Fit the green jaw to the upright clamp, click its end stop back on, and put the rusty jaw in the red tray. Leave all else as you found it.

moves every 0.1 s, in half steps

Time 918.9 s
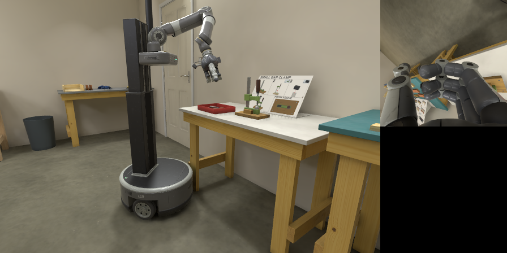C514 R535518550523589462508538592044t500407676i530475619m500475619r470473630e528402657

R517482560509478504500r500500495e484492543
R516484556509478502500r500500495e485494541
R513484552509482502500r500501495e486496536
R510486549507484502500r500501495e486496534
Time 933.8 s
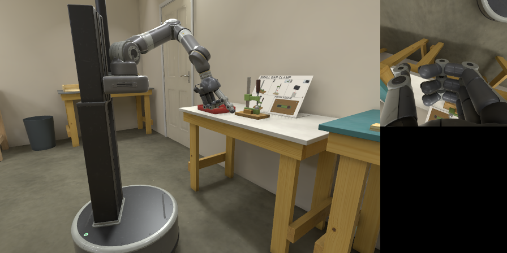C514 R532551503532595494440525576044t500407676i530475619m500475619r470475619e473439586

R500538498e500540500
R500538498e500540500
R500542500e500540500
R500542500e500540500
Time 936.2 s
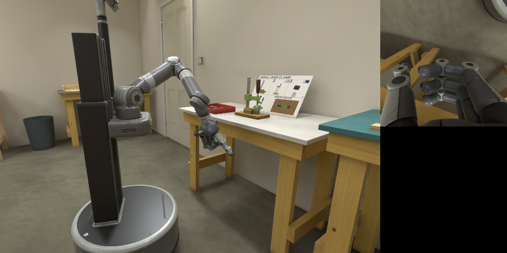C514 R532604503532595494440525576044t500407676i530475619m500475619r470475619e473493586

R500528500e494534501
R498520500e496526501
R500514500e498516500
R500508500e500508500
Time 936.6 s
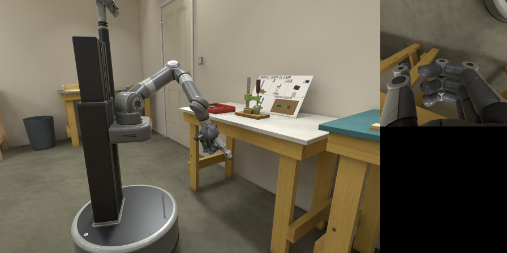C514 R532609503532594494440525576044t500407676i530475619m500475619r470475619e472498586

hold
hold
R500502498
hold
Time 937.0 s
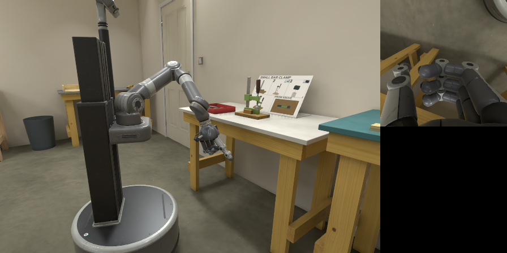C514 R532610503532595494440525576044t500407676i530475619m500475619r470475619e472499586

hold
R500502500
R500506500
R500512500e500512500
R500518500e498520502
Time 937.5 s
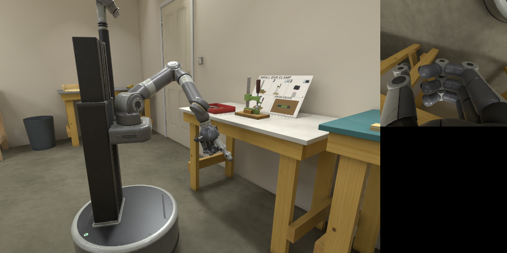C514 R532611503532595494440525576044t500407676i530475619m500475619r470475619e473500586

R500524500e498526502
R500530500e498532500
R500538500e500538500
R500542500e500540500
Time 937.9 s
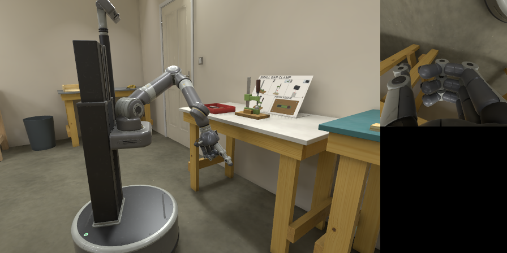C514 R532618503532595494440525576044t500407676i530475619m500475619r470475619e473507586

R500548500e502544500
R500554500e504548499
R500552500e504548501
R500544500e500544500
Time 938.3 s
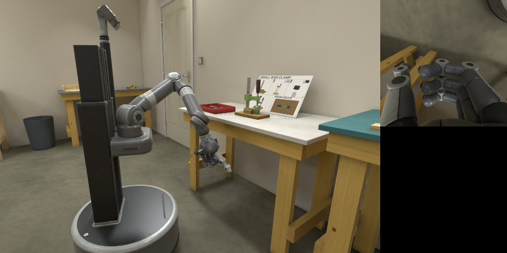C514 R532630503532595494440525576044t500407676i530475619m500475619r470475619e473517586

R500540500e500542500
R500542500e500542500
R500542500e500542500
R500542500e500542500
